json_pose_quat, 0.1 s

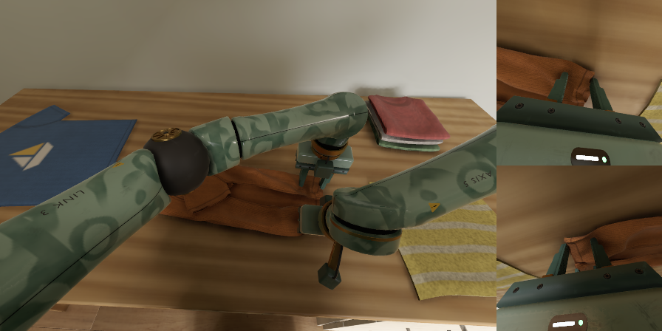R 396 -134 818, 37 0 -93, 5 100 2, 42. L 512 -142 817, 0 0 -100, -12 -99 0, 42. Base. Head 3 50. Camera 194 4 1250, 64 3 -76, 5 -100 0
{"right": {"position": [0.396, -0.134, 0.818], "rotation": [0.189, 0.024, 0.982, 0.004], "gripper": 0.042}, "left": {"position": [0.512, -0.142, 0.817], "rotation": [0.001, -0.998, 0.058, -0.002], "gripper": 0.042}, "base": [0.000, 0.000, 0.000], "head": [0.054, 0.871]}

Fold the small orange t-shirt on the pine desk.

{"right": {"position": [0.396, -0.134, 0.815], "gripper": 0.035}, "left": {"position": [0.512, -0.143, 0.813], "gripper": 0.035}, "head": [0.054, 0.873]}
